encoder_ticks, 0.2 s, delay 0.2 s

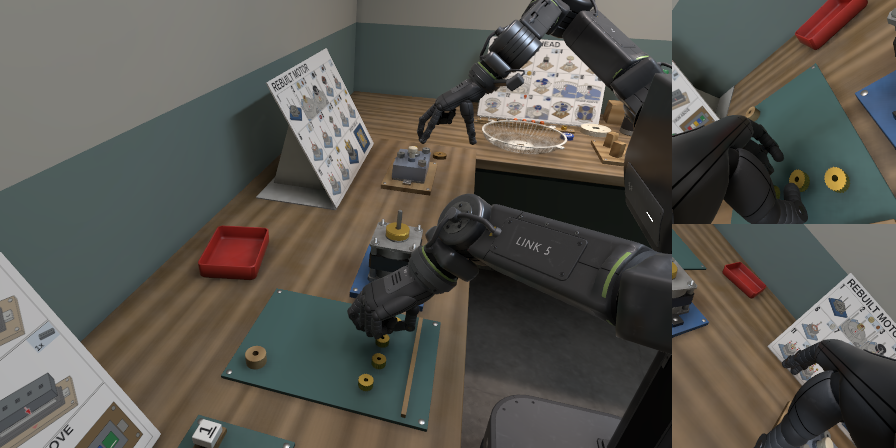R joints 132 47 -115 129 80 -65 75, 452 -118 173, 0 0 -100, 98 18 0, 81, tips 13 -11 103, 20 88 105, 6 90 105, -8 34 56, -18 33 50. L joints 113 70 -125 123 51 -64 81, 493 309 32, 0 0 -100, -96 -29 0, 16, tips 14 -20 91, 14 -59 92, 6 -37 62, -8 -34 56, -18 -33 50. Torso joints 641. Base. Camera 438 774 482, 23 -83 -51, -96 -27 2
3546,2583,737,3517,2954,1307,2898,81,13,-11,103,20,88,105,6,90,105,-8,34,56,-18,33,50,3338,2845,623,3446,2633,1315,2972,16,14,-20,91,14,-59,92,6,-37,62,-8,-34,56,-18,-33,50,641,0,0,2048

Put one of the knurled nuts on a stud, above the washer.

3546,2583,737,3517,2954,1307,2897,81,13,-11,103,20,89,104,6,90,105,-8,34,56,-18,33,49,3319,2841,621,3445,2613,1323,2986,15,15,-20,91,14,-60,92,6,-37,62,-8,-34,56,-18,-33,50,641,0,0,2048
